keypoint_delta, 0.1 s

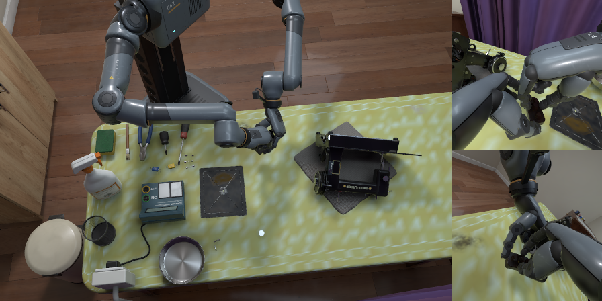R 99 1138 558, 11 99 -1, 92 -10 38, 5, tips 17 31 124, 25 62 125, 6 44 75, -13 40 67. L 110 1158 569, -52 73 -45, -71 -7 70, 32, tips 18 -11 124, 26 -74 125, 6 -45 63, -14 -43 56. Camera 1994, -1 90 43, 100 1 0

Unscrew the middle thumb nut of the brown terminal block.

R500500500504500502496501498t500502500i500497500m500500499r500500499 L500500500512501489490499511t505467493i497531490m500500500r500500500
